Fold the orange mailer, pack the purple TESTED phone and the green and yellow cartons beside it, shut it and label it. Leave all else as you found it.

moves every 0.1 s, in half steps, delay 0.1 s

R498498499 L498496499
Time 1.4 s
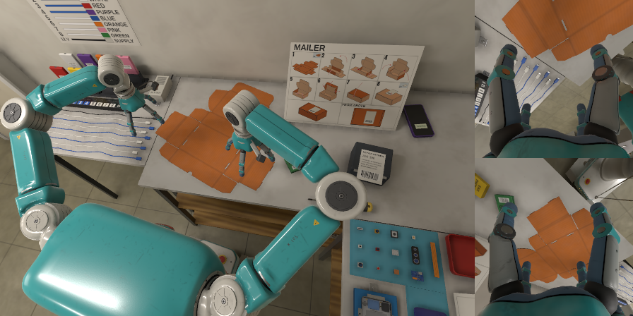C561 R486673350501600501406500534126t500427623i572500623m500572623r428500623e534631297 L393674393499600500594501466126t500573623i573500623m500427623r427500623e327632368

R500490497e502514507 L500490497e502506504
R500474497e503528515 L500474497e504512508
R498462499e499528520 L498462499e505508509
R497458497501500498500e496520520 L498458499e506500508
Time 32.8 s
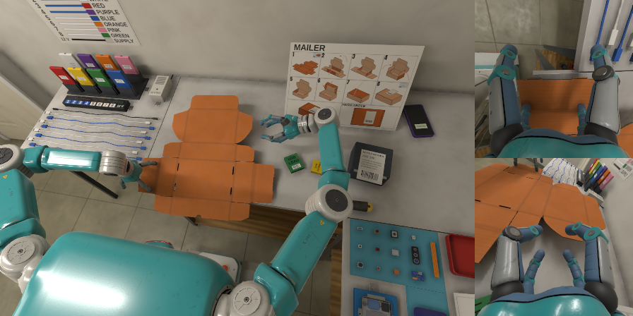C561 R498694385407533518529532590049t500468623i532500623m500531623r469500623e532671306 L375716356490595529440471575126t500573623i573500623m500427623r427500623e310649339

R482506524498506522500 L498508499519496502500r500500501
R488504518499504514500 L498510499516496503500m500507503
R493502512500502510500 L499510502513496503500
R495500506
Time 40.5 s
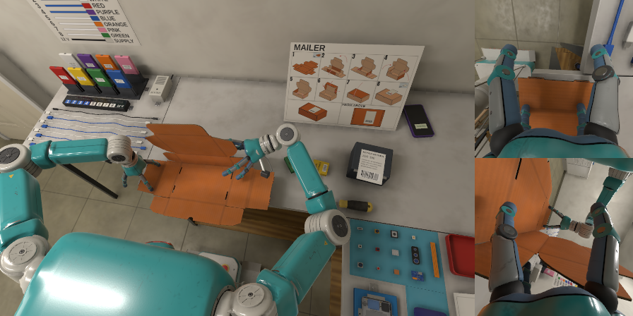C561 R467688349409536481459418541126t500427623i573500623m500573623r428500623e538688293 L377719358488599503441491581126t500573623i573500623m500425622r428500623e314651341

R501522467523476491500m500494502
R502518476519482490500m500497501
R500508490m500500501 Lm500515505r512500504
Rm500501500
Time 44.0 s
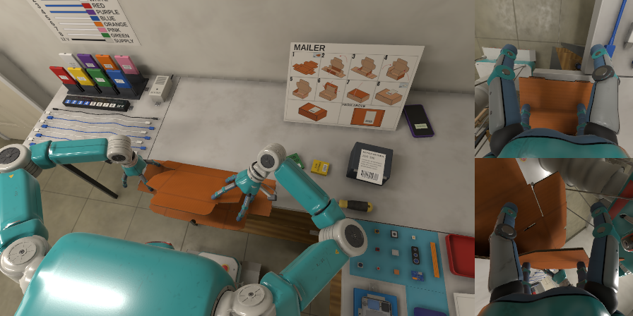C561 R470702324440574471426434486126t500428623i573500623m500572623r426500623e545685287 L377719357488599502441491580126t500573623i573500623m500426623r427500623e314652341

R504530498517474467500
R504534498519474464500r503500501
R504536498518478466500m500501500r504500501 Lr511500504
R503538500514484467500m500502500 Lm500527506
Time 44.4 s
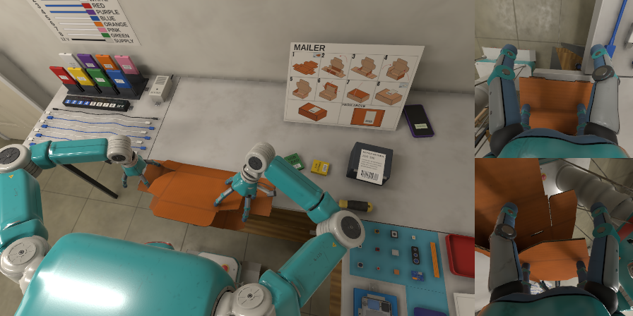C561 R472706324463590476418456463126t500428623i573500623m500571623r424500622e544680292 L377719357488599502440491580126t500573623i573500623m500426623r427500623e314652341

R502536501508490475500r507500503
R500532503500494482500r509500504
Rr510500505
R500524503486500491500r511500505 L493534499
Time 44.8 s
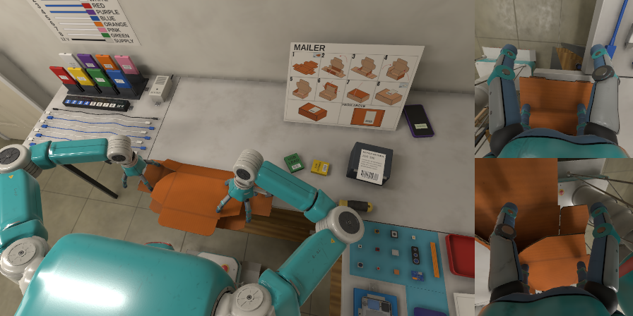C561 R473709324476596487417472452126t500428623i573500623m500573623r422500621e543679293 L377719357488599502440491580126t500573623i573500623m500427623r427500623e314652341

Rr512500505
Rr513500505
Lm500527507
Rr514500506 Lm500528507
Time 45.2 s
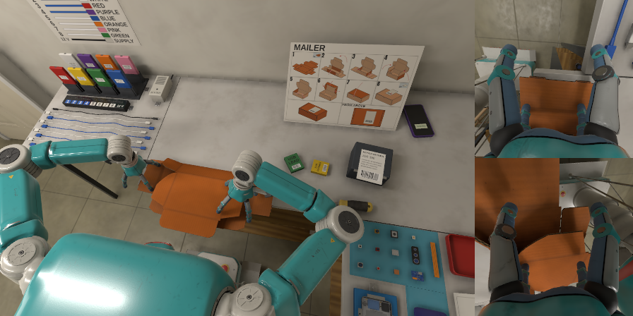C561 R473709324476596487417473452126t500428623i573500623m500573623r423500621e543679293 L377719357488599502440491580126t500573623i573500623m500427623r427500623e314652341

Rr515500506
R500520503r515500506
Rr516500506
R500520503
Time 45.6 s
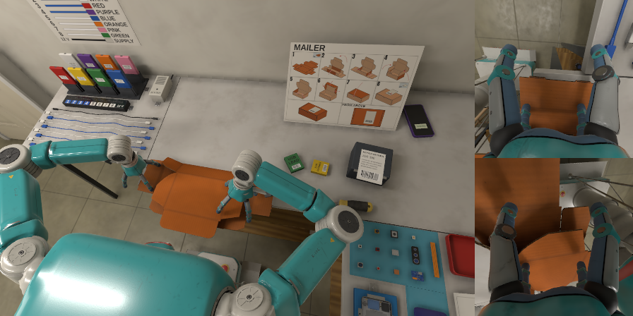C561 R473709324476596486417473452126t500428623i573500623m500573623r424500622e543679293 L377719357488599502440491580126t500573623i573500623m500426623r427500623e314652341

Rr516500505
Rr516500505 Lm500529506r512500504
Rr517500505
hold
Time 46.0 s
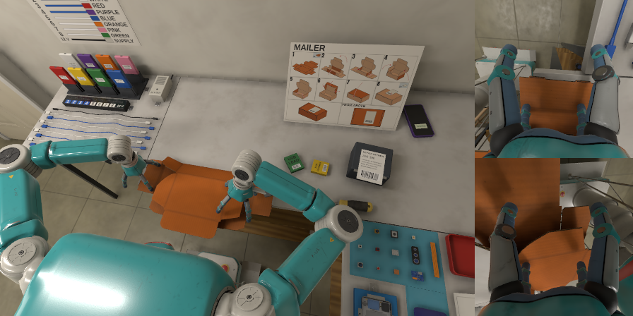C561 R472709324476596486417473452126t500428623i573500623m500573623r426500623e543679293 L377719357488599502440491580126t500573623i573500623m500426623r427500623e314652341

hold
Rr517500505
hold
Lm500530506
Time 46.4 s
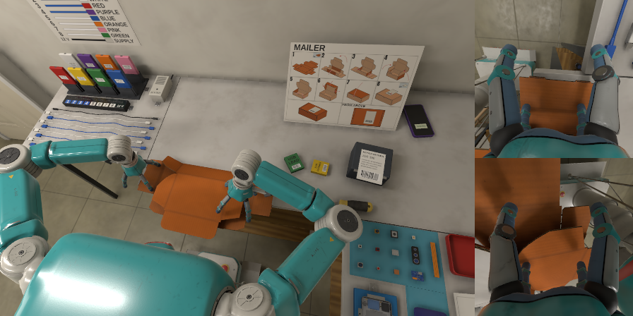C561 R472709324476596486417472452126t500428623i573500623m500573623r426500623e543679293 L377719357488599502440491580126t500573623i573500623m500426623r427500623e314652341

R503518500488502493500r517500505
hold
hold
hold
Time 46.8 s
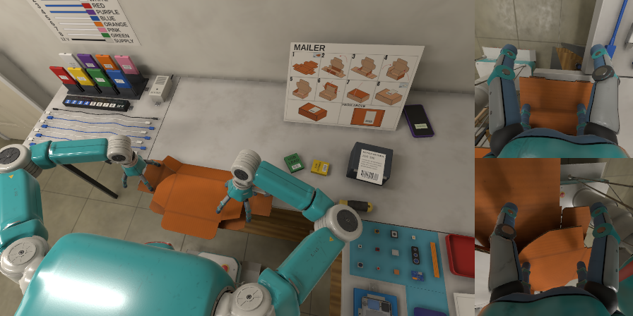C561 R472709324477596486417473451126t500428624i573500623m500573623r426500623e543679294 L377719357488599502440491580126t500573623i573500623m500427623r427500623e314652341

Rr518500506
Lm500531507
hold
hold
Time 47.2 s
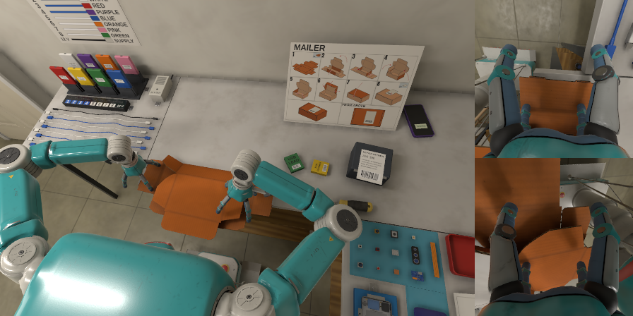C561 R472710324477596485417473451126t500428624i573500623m500573623r427500623e543679294 L377719357488599502440491580126t500573623i573500623m500426623r427500623e314652341

Rr518500505
hold
hold
Rr518500505 Lm500532506
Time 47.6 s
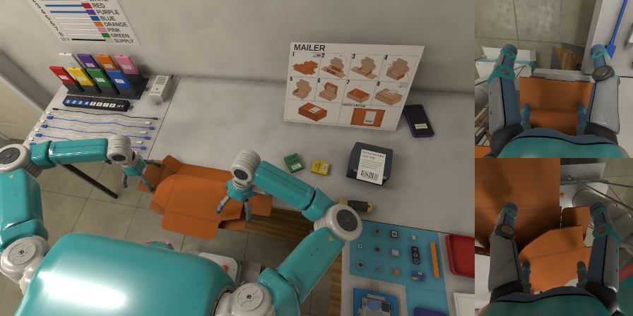C561 R472710324477596485417473451126t500428624i573500623m500573623r427500623e542679294 L377719357488599502440491580126t500573623i573500623m500426623r427500623e314652341

hold
Rr518500505
hold
hold
